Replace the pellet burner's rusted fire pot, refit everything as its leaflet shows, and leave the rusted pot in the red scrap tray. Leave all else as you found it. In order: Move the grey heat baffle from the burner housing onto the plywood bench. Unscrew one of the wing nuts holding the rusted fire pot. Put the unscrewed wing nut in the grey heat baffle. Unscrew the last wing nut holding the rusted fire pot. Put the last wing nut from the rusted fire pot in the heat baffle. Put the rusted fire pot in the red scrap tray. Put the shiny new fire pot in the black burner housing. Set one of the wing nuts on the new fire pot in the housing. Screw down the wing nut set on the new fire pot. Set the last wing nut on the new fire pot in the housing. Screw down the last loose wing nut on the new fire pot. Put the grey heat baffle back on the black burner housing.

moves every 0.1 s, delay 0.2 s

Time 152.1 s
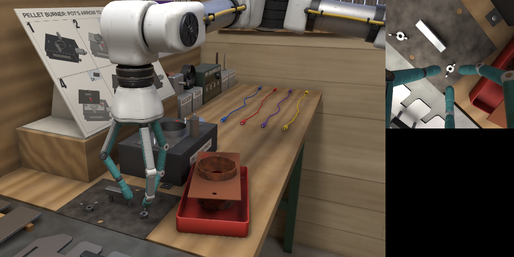C520 R477583387500600500599500488034t500477700i520512699m480512699e542503452

R500515499
R501511498
R501507499
hold
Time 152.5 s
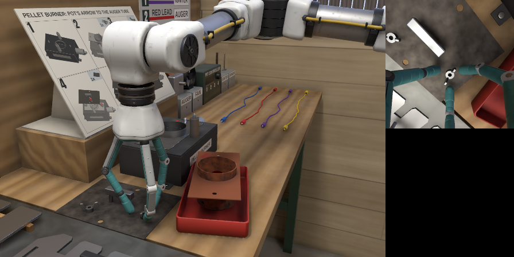C520 R477590387500600500599500487034t500477700i520512699m480512699e541507452

hold
R500502499t500503500i498499500m502499500
Rt500508500i493496500m507496500
Rt500501500i499499500m501499500
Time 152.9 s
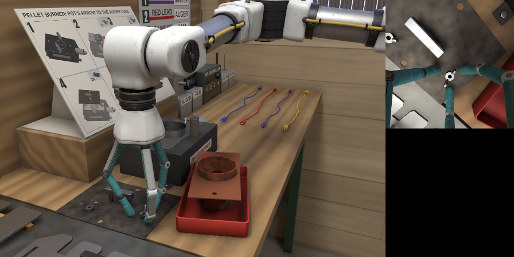C520 R477591387500600500599500487034t500477700i520512699m480512699e541507452

Rt500508498i490494497m510494497
Rt500514495i483490493m518490493
Rt500518494i478488492m522488492
hold
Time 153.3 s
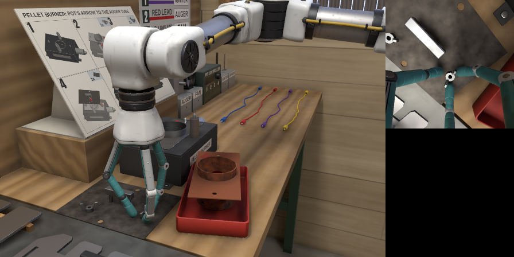C520 R477592387500600499599500487010t500487697i510506697m491505697e541508452

R501497499t500513496i483490494
R501494499i483489493
R501491499
R500489499e500492498
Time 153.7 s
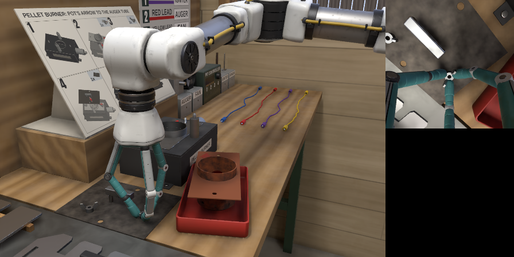C520 R477591387500600500599500487009t500488697i509506697m491504697e541507452

R500487499
R500485498
R501488498
hold
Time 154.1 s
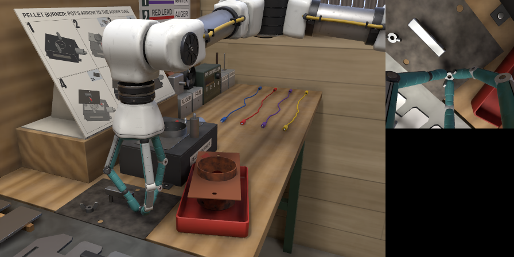C520 R477587387500600500599500487009t500488697i509506697m491504697e542505452

hold
Ri483488492m516493494
hold
hold
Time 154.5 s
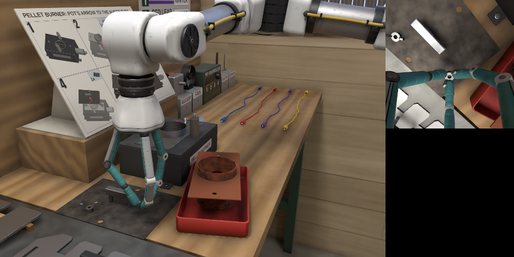C520 R477586387500600500599500487009t500488697i509506697m491505697e542504452

R501484503
R502469509
R506460524
R510464539501501499500e518481527
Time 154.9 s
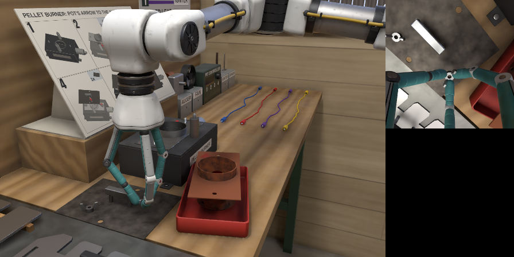C520 R477582388500600499599500487009t500488697i509506697m492505697e543502453

R513473552e524484536
R514480558500501499500t500512496i483487491m517494493
R515485561500501500500
R515486562500501500500
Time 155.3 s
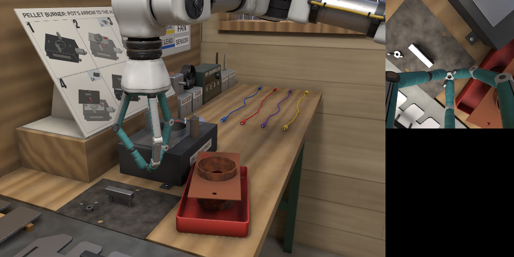C520 R481571407500600500599500486009t500488697i510505697m492505697e550496464

R515487562e532498538
R515487562i481488491m515492493e533497535
R515487562501501499500e532497531
R515487562i484489493m510489495e533500530
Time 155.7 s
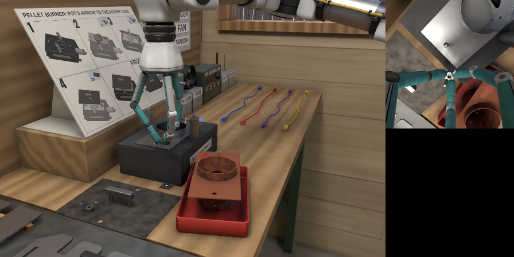C520 R486567428500600499599500486008t500487698i508505697m496508696e562495478

R515487561500502500500i485489493m508488496e533500528
R515488561e533500526
R515488562t500514495i486489493m509487495
R514491560501501499500
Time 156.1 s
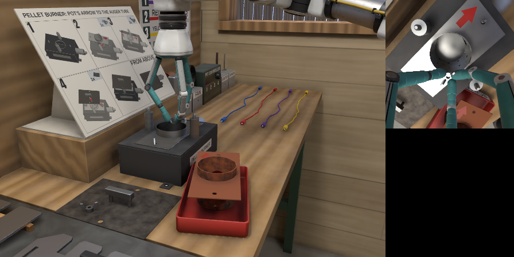C520 R491563450500600499599500484008t500486698i506505696m494507697e573495488

R512504548i488488493
R508518533
R505519517
R502511507i490488494m510487494
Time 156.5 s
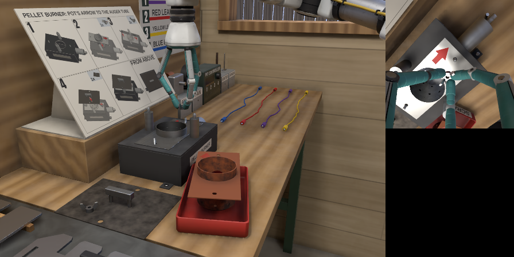C520 R495564465500600499599499483008t500486698i506505696m493506697e582497495

hold
hold
R500499498
Rm509487494
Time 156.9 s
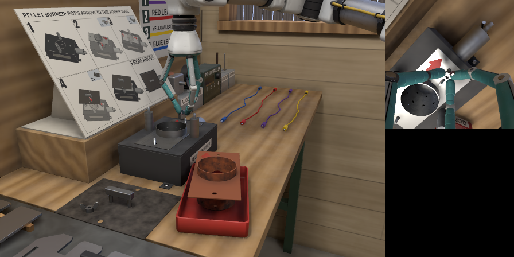C520 R495567467501600500599499483008t500485698i506504696m493505697e582499496

hold
hold
R500498498i491488495m509487495
hold
hold
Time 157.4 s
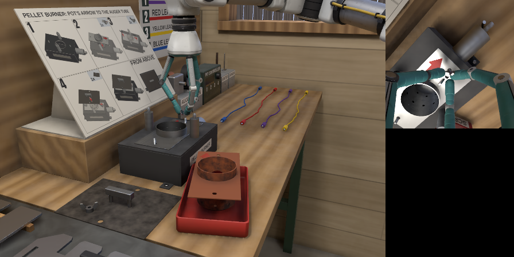C520 R495567467501600500599499483008t500485698i506504696m493504696e582499495

R502501499
R504503499500500501500i492489495m508487495
R504505499e505502503
R503505499e503502502
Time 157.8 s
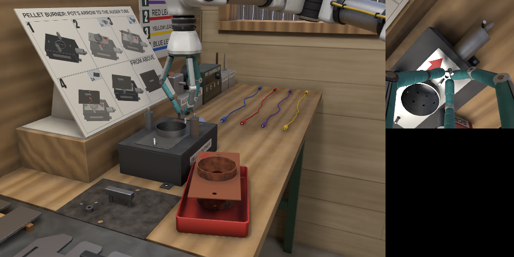C520 R496568467500600500599500483008t500485698i506504696m493504697e583499496

R501505499t500514496i496491497m504489497e500500500
R500506499t500511497i499493499m500492499e500505501
R500507499t500513496e499506501
R500506498t500515495i499492499m502493498e500505501
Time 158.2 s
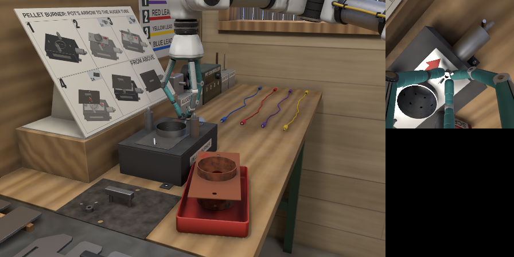C520 R496570467500600500599500483009t500484699i507503696m492503697e584499496

R501504498
hold
hold
Rt500513496i495490496m506497498
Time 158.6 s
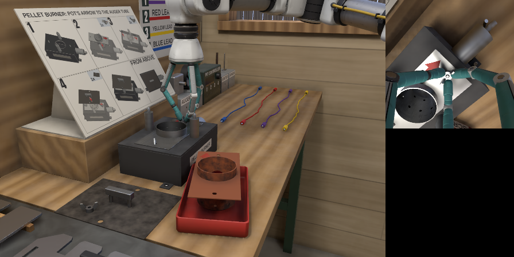C520 R496572467500600500599500483011t500486698i509504698m489501697e584500496

hold
Rt500514495i493488495m509496496
Rt500507498i497494498m504498498
Rt500499500i500500501m499500500
R501499499i501501500
Rt500499500i502501500m498501500
Rt500499500i502501500
Rt500498500i503501500m498502500
Rt500491500i510505501m491507501
Rt500491501i510506501m491509502
Rt500495501i508505501m493508502
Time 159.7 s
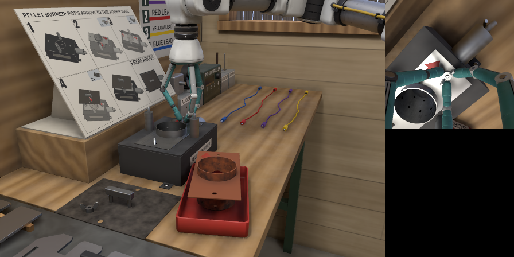C520 R496572467500600500599500483018t500481699i512506698m486503697e584500496

hold
R500496498t500499500i503502501m498503501
R500492498m498502500
R503487497
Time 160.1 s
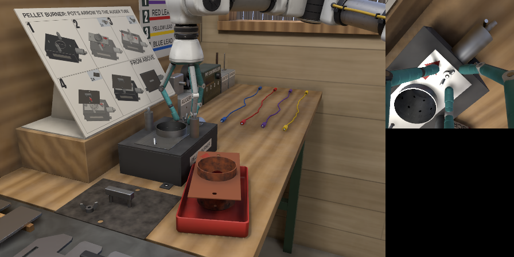C520 R496572467500600500599500483038t500474699i522512699m478512699e584500496

R507482496i501501500
R517483493
R530489491
R532500491
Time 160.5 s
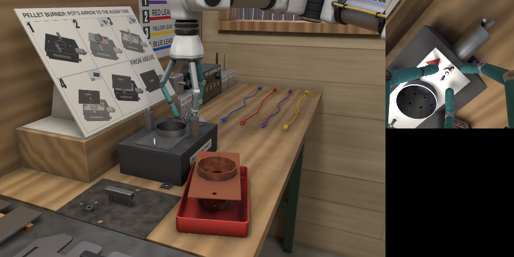C520 R498567466500600500599500483042t500473699i524513700m476513699e585498497

R523510494
R508513494e504505503
R497509492
R492503490
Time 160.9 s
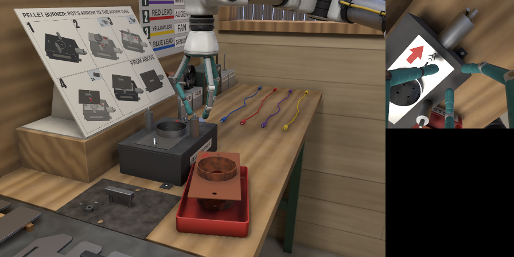C520 R506569464499600500599501483042t500473699i524514700m476513699e591499500

R488499490
R486499494
R485499500
R487499505
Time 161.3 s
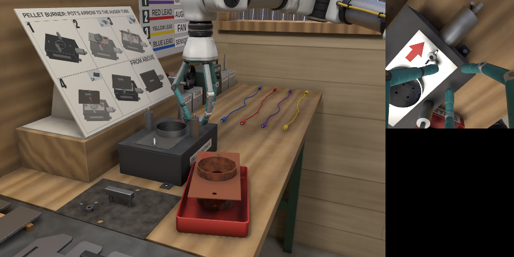C520 R504570462500600500599500483042t500473699i524514700m476513699e587499498

R489498509t500496501
R493498512t500495501
R497499514t500494501
R503499514
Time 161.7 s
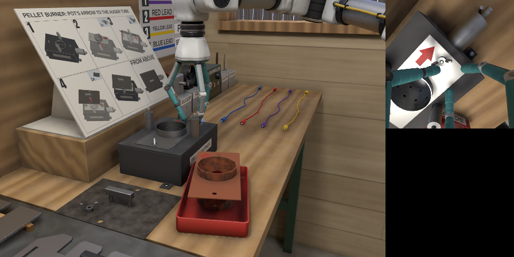C520 R499570464500600500599500483040t500475699i524514700m476513699e585500497

R507499513t500496501
R512499511
R515499507e513499506
R517500501t500502499e514498506
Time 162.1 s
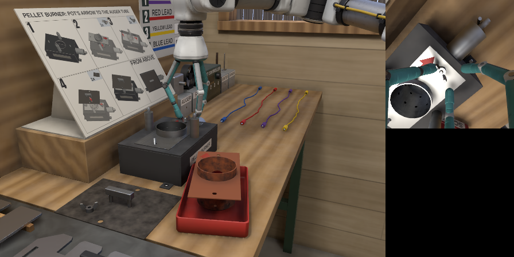C520 R500570469500600500599500483045t500468700i524514700m476513699e588500499

R517499496t500504499
R515499491t500506499
R512499487t500508499
R507499484t500509499
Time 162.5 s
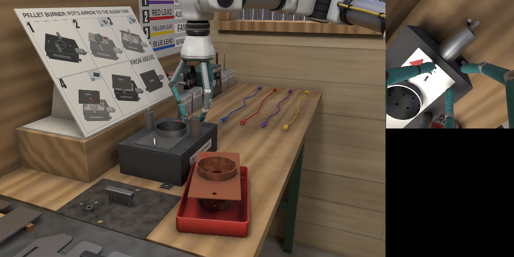C520 R505570469499600500599501483047t500466700i524514700m476513699e592500500

R502499481t500509498
R496499482t500506499
R492500484
R488500488
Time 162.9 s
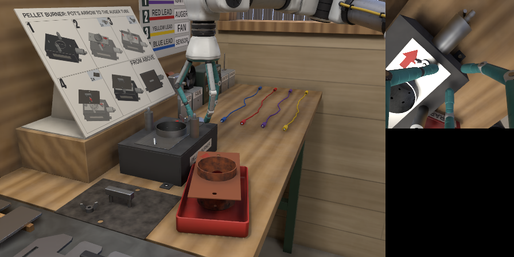C520 R506570465499600500598501482041t500474699i524514700m476513699e591499500

R486499493t500497500
R485499499t500495501
R486499504t500493501
R489499509t500492501
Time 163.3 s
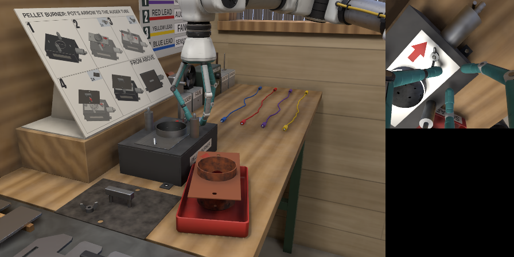C520 R502570462500600500599500483038t500479698i524514700m476513699e586500498

R493499512t500491502
R498499514t500492502
R503499515e508499504
R508499513
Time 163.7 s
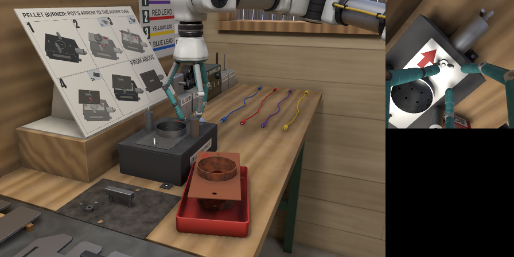C520 R499570465500600500599500483042t500473699i524514700m476513699e585500497

R512499510t500499500
R515499506
R517499501t500503499
R516499496t500505499
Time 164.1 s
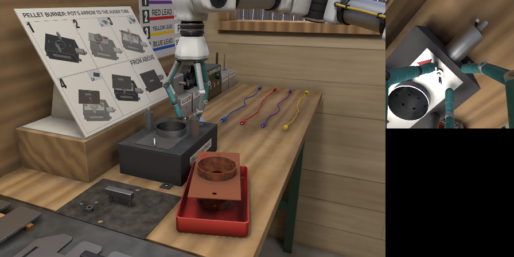C520 R501570469500600500599500483046t500467700i524514700m476513699e589500499

R515499491t500507499
R511499487t500508499
R508499484t500509498
R504499484t500508498
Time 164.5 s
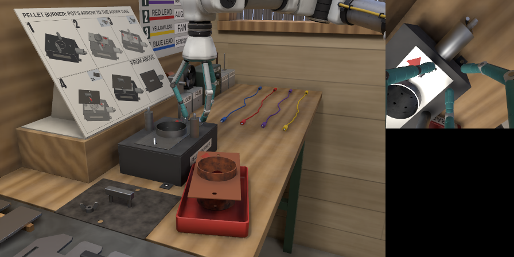C520 R505570469499600500599501483046t500467700i524514700m476513699e592500500

Rt500505499
hold
hold
Rt500499500
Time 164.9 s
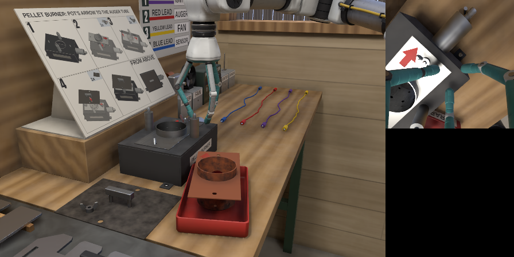C520 R506570465500600500598500482040t500476699i524514700m476513699e591500500

Rt500498501
hold
Rt500497501
Rt500497501
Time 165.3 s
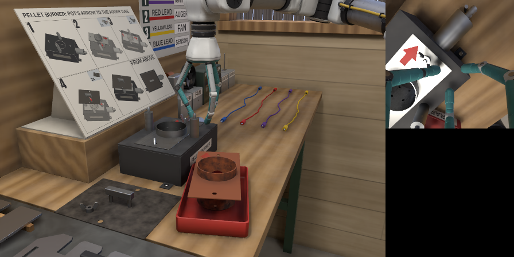C520 R507570465500600500598500483040t500476699i524514700m476513699e591500500

Rt500496501
R497499495
R494499491t500496500
R489499489t500495500
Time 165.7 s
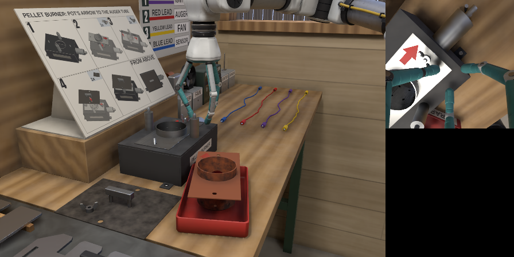C520 R507570464500600500599500483041t500475699i524514700m476513699e591500500

R487499491
R485499496
R485499501t500496501
R487499506
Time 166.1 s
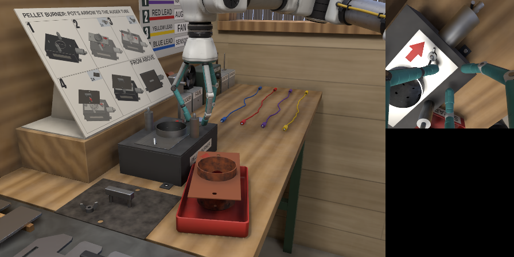C520 R503570462500600500599500483042t500473699i524514700m476513699e587500498

R490499510e497498498
R495499513e500500500
R499499514e504500502
R504499514
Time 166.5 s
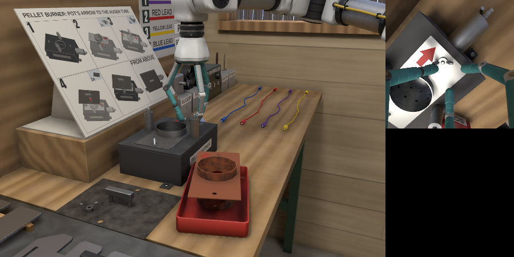C520 R499570465500600500599500483043t500471700i524514700m476513699e585499497

R509499513t500499500
R513500509
R515499504t500502500
R516499499t500504500
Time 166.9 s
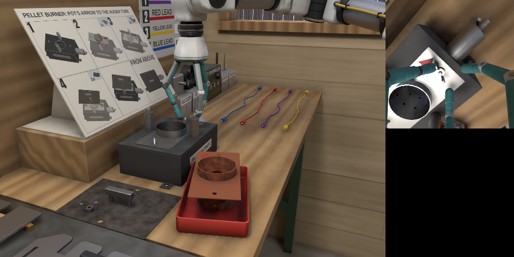C520 R501570469500600500599500483045t500468700i524514700m476513699e588500499

R516499494t500505499
R514499489t500507499
R511499486t500508498
R505499483t500509498
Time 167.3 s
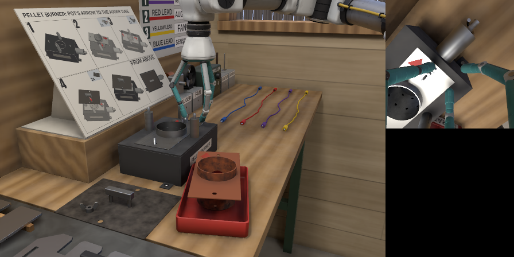C520 R505570469499600500599501483046t500467700i524514700m476513699e592500500

R500499482
R494499483
R491499485
R487499489t500499501
